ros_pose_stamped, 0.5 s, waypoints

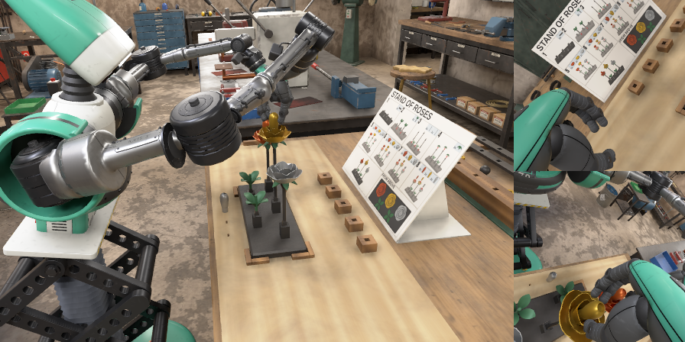R 497 8 294, 1 1 -100, -65 76 0, 29, tips 15 25 124, 23 69 126, 6 69 126, -10 40 66, -22 40 59. L 550 319 215, 0 0 -100, -91 41 0, 30, tips 15 -24 124, 23 -69 125, 6 -69 125, -10 -40 66, -21 -39 60. Base. Camera 360 -895 598, 9 89 -44, 99 -12 -4
right_pose: {position: {x: 0.4970, y: 0.0076, z: 0.2944}, orientation: {x: -0.344, y: 0.939, z: 0.001, w: 0.006}}
right_gripper: {position: 0.0291}
right_thumb: {thumb_x: 0.0152, thumb_y: 0.0248, thumb_z: 0.1242}
right_index: {index_x: 0.0234, index_y: 0.0692, index_z: 0.1256}
right_middle: {middle_x: 0.0063, middle_y: 0.0686, middle_z: 0.1256}
right_ring: {ring_x: -0.0097, ring_y: 0.0401, ring_z: 0.0662}
right_little: {little_x: -0.0217, little_y: 0.0396, little_z: 0.0591}
left_pose: {position: {x: 0.5499, y: 0.3190, z: 0.2154}, orientation: {x: -0.544, y: 0.839, z: -0.001, w: 0.001}}
left_gripper: {position: 0.0304}
left_thumb: {thumb_x: 0.0153, thumb_y: -0.0240, thumb_z: 0.1241}
left_index: {index_x: 0.0231, index_y: -0.0694, index_z: 0.1253}
left_middle: {middle_x: 0.0062, middle_y: -0.0693, middle_z: 0.1248}
left_ring: {ring_x: -0.0098, ring_y: -0.0400, ring_z: 0.0658}
left_little: {little_x: -0.0211, little_y: -0.0388, little_z: 0.0597}
base: {forward: 0.0000, left: 0.0000, turn_left: 0.000}

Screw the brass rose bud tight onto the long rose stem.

right_pose: {position: {x: 0.4958, y: 0.0081, z: 0.2948}, orientation: {x: -0.391, y: 0.920, z: -0.001, w: 0.003}}
right_gripper: {position: 0.0288}
right_thumb: {thumb_x: 0.0154, thumb_y: 0.0247, thumb_z: 0.1242}
right_index: {index_x: 0.0233, index_y: 0.0696, index_z: 0.1256}
right_ring: {ring_x: -0.0098, ring_y: 0.0401, ring_z: 0.0659}
right_little: {little_x: -0.0214, little_y: 0.0395, little_z: 0.0584}
left_pose: {position: {x: 0.5498, y: 0.3192, z: 0.2152}, orientation: {x: -0.544, y: 0.839, z: -0.001, w: 0.000}}
left_gripper: {position: 0.0305}
left_thumb: {thumb_x: 0.0152, thumb_y: -0.0241, thumb_z: 0.1240}
left_index: {index_x: 0.0230, index_y: -0.0687, index_z: 0.1247}
left_middle: {middle_x: 0.0062, middle_y: -0.0694, middle_z: 0.1248}
left_ring: {ring_x: -0.0098, ring_y: -0.0401, ring_z: 0.0660}
left_little: {little_x: -0.0208, little_y: -0.0388, little_z: 0.0597}
base: {forward: -0.0001, left: 0.0000, turn_left: 0.000}
